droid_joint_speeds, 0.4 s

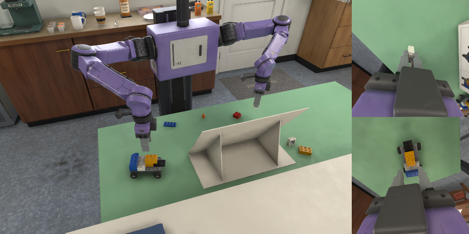R joints 119 62 56 98 -49 -96 -8, 514 -341 153, 0 0 -100, 93 -37 0, 41. L joints 125 78 43 134 -67 -91 129, 366 280 90, 1 0 -100, 75 -66 1, 15. Torso joints 654. Base. Camera 1169 -444 787, -75 26 -62, 35 94 -3

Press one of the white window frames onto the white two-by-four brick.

[0.00, 0.00, 0.00, 0.00, 0.00, 0.00, 0.00, 0.57, 0.31, 0.03, 0.08, 0.01, 0.45, -0.34, 0.10, 0.93, 0.000, 0.000, 0.000, 0.000]
